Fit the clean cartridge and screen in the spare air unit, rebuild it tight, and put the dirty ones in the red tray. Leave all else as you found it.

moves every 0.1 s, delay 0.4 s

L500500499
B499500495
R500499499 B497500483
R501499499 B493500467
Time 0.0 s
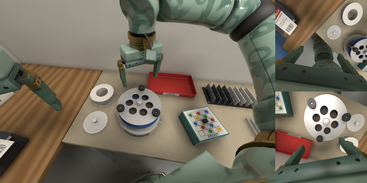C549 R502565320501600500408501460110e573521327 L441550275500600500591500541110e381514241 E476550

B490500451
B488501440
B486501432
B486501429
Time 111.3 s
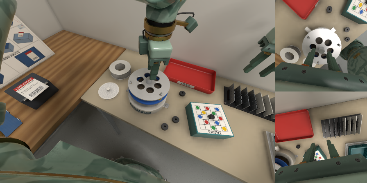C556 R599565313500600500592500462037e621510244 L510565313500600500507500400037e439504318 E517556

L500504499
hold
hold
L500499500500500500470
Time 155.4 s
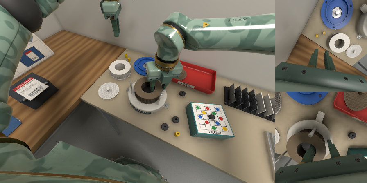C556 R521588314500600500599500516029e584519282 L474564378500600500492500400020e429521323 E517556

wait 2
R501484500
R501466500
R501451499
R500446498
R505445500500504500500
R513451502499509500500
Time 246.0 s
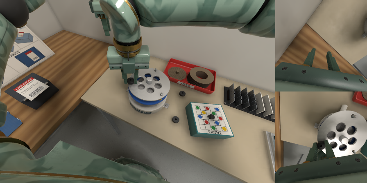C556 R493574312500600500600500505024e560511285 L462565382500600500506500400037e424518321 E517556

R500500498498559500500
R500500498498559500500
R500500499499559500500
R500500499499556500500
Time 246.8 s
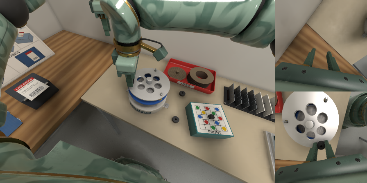C556 R494574312500600501487501401024e561517287 L462565382500600500506500400037e424518322 E517556

R500500499500496501513
R500500499500476501500
R500500499500454500500
R500499500500443500500
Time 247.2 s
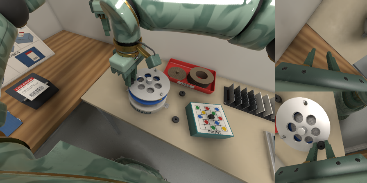C556 R494574312500600500447500415024e561518287 L462565382500600500506500400037e424518322 E517556

R500499499500440500500
R500500499501440501500
R500499499501441501500
R500499499501441500500
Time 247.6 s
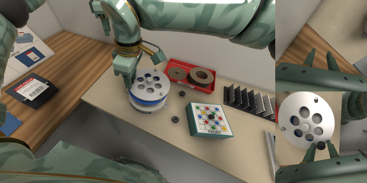C556 R494574312500600500479500402037e561516287 L462565382500600500506500400037e424518322 E517556

R500499500501441500500
R500500500500440500500
R500500500501440500500
R500499499501440501500
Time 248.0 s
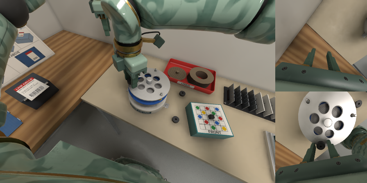C556 R494574311500600500562500421037e561513286 L462565382500600500506500400037e424518322 E517556

R500499499501440500500
R500499499501440500500
R499500499500441500500
R500500499500441500500
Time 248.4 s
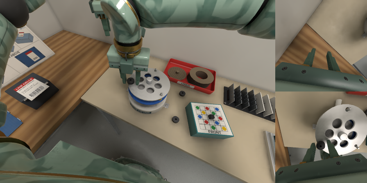C556 R494574312500600500599500486037e560511285 L462565382500600500506500400037e424518322 E517556

R500499500501441501500
R500499500501441501500
R500499499500441500500
R500499499500441500500
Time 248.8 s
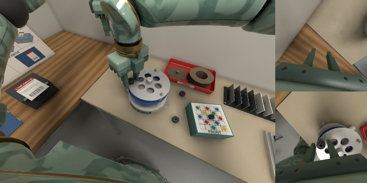C556 R494574312500600500566500575037e560509285 L462565382500600500506500400037e424518322 E517556

R500500499501440500500
R500500500501440500500
R500499500501441500500
R500499499500441500500
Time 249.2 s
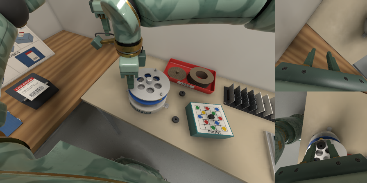C556 R494574312500600500496500600037e560508284 L462565382500600500506500400037e424518322 E517556

R500499499500440500500
R500499499500440500500
R500500499501448501473
R500500499500489500500
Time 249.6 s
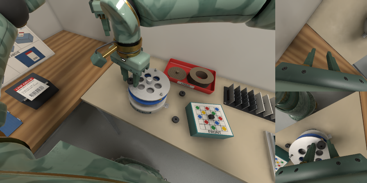C556 R494574312500600500415500552037e559507284 L462565382500600500506500400037e424518322 E517556

R500499500500533500500
R500499500500556500500
R501499500499560500500
R501499500499560500500
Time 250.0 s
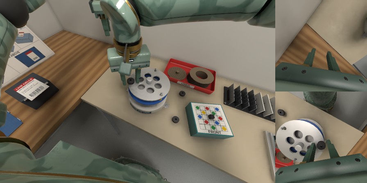C556 R494574312500600500402500479037e559506283 L462565382500600500506500400037e424518322 E517556

R501499500499561499500e501506502
R501499500499560499500
R502499500499559500500
R502499499499559500500
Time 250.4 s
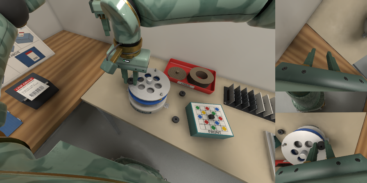C556 R493574312500600500406500534023e559507284 L462565382500600500506500400037e424518322 E517556

R502499499498560500500
R502499499498560500500
R502499499498560500500
R502499498498560500500
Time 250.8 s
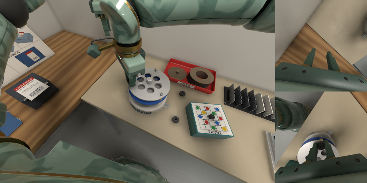C556 R493574312500600501466499594023e560509284 L462565382500600500506500400037e424518322 E517556

R502499498498560500500
R502499498498560500500
R502499498498559500500
R501499497498560500500
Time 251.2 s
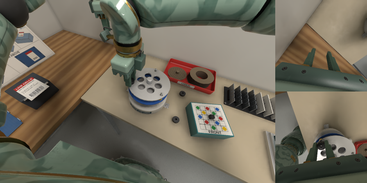C556 R493574312500600501541499591023e560510285 L462565382500600500506500400037e424518322 E517556

R501499497498560501500
R501499497498560501500
R501499497498560501500
R501500498499560500500e501509503
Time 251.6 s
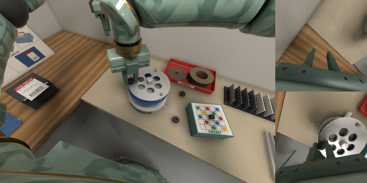C556 R494574312500600501596499527023e560511285 L462565382500600500506500400037e424518321 E517556

R500500498499560500500
R500500498498559500500
R500500498498560501500
R500500498499559501500
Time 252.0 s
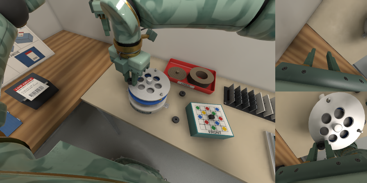C556 R494574312500600501582500443023e561512285 L462565382500600500506500400037e424518321 E517556

R500500499499552500514
R500500499499511500500
R500499499499467501500
R500499499500445501500
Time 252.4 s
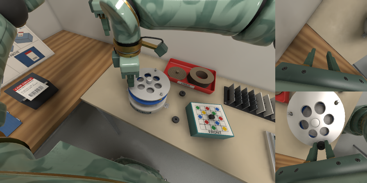C556 R494574312500600501498501400023e561515286 L462564382500600500506500400037e424518321 E517556

R500499499501440501500
R500499499501440500500
R500499500501440500500
R499500500500441500500
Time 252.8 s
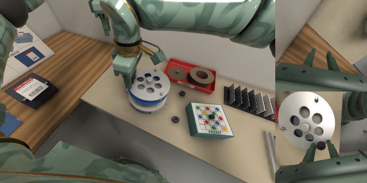C556 R494574311500600500479500402037e561516286 L462564382500600500506500400037e424518321 E517556

R499499499501441500500
R500499499501440500500
R500500499501440500500
R500500499500440500500
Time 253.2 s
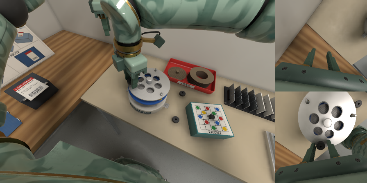C556 R494574311500600500562500421037e561513286 L462564382500600500506500400037e424518321 E517556

R500499499500441500500
R500499500501441501500
R500499500501440501500
R500499499500440500500
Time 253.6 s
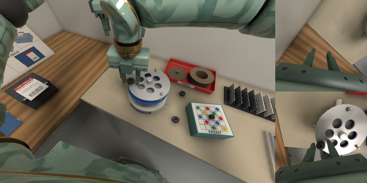C556 R494574311500600500600500497037e560511285 L462564382500600500506500400037e424518321 E517556

R500499499500440500500
R500500499501441501500
R500500499501441501500
R500499499501440500500
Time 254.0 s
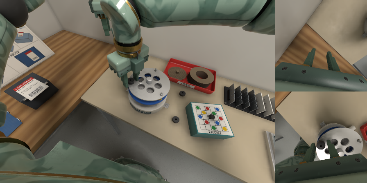C556 R494574311500600500574500567037e560509284 L462564382500600500506500400037e424518321 E517556

R500499500501441500500
R500500500500441500500
R500500500500441500500
R500499499501441500500
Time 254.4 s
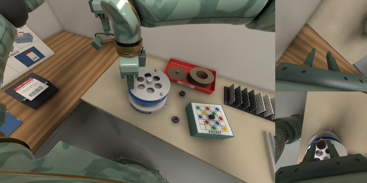C556 R494574311500600500485500599037e560508284 L462564382500600500506500400037e424518321 E517556

R500499499501440500500
R500499499500440500500
R500499499500445500500
R500500500500465500500
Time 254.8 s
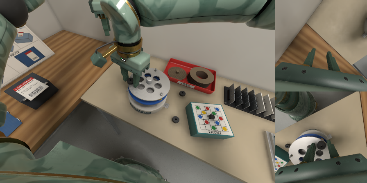C556 R494574311500600500415500552037e559507284 L462564382500600500506500400037e424518321 E517556

R500500500500487500500
hold
R500499499
hold
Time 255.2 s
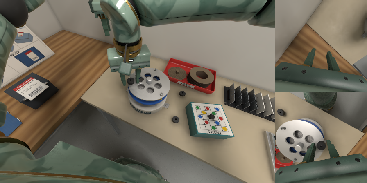C556 R494574311500600500405500469037e559506283 L462564382500600500506500400037e424518321 E517556

hold
hold
R500500498
hold
hold
